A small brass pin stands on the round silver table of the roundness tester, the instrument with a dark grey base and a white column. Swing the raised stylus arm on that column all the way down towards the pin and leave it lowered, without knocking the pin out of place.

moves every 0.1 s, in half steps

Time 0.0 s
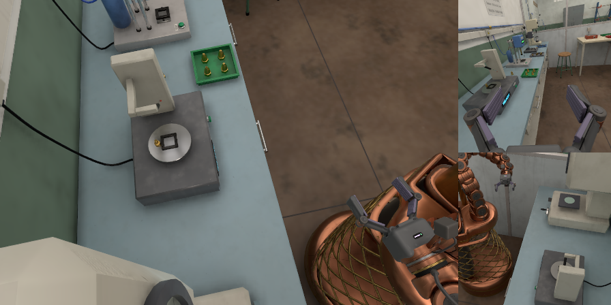C564 R559647301462507592592510538096e636616246

R500500500500500500460
R497500501497500496460
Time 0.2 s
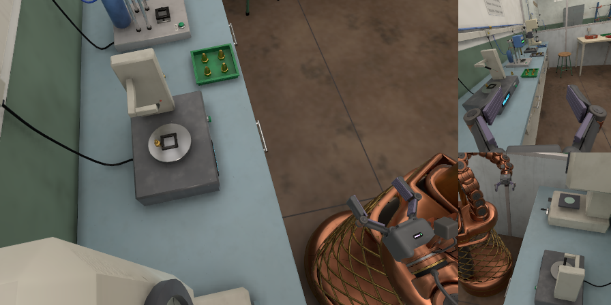C564 R559647301462507592592510538095e636616246

R494502503493500492460
R489504508488500485460
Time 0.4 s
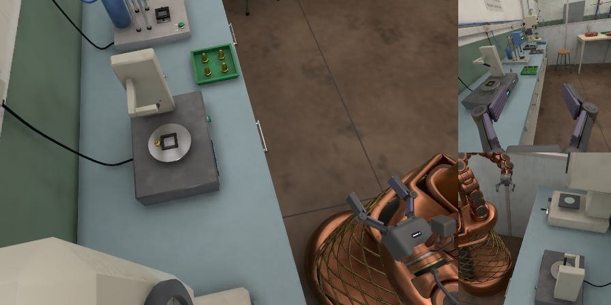C564 R558647302462512592592508537083e635614248

R485506512485498476460
R477508517481498472500
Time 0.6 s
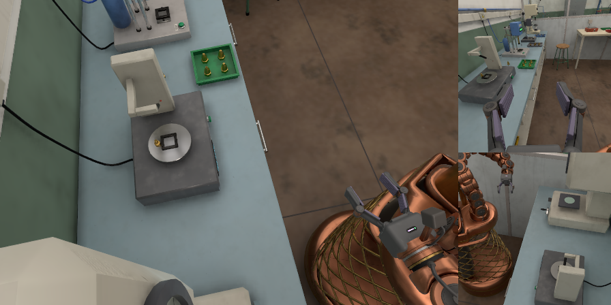C564 R556647303463521591593501538065e633610252

R471508521480496469500
R465510524481494467500
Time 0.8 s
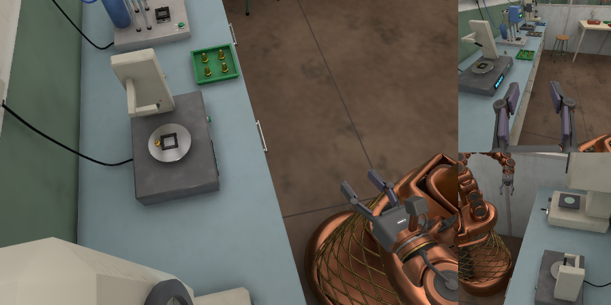C564 R553648306465532588592493539047e629605259

R460512529482490466500
R448512534484488467500
